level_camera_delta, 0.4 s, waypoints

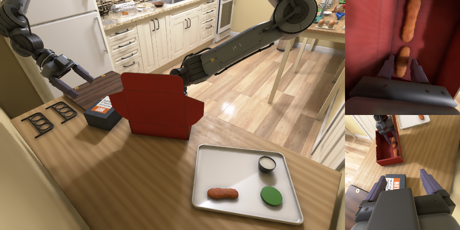R -349 347 597, 68 72 -15, -22 0 -98, 94. L -30 535 576, -20 97 -11, 20 15 97, 45. Base. Camera 1430, -4 64 77, 100 6 0

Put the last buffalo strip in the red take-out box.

R500500499 L524427499501499501503 B500500500
